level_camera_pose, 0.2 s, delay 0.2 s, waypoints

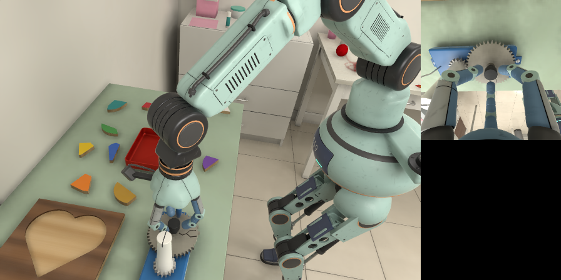R -28 528 387, -1 100 0, 65 1 76, 33, tips 0 -25 147, 21 12 147, -21 12 147. Base. Camera 606, 6 62 78, 100 -9 0
R493632347499600500565501576033t500500500i500500500m500500500 B500500500

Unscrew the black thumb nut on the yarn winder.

R493634347500600500565500576026t500506500i496497500m504497500
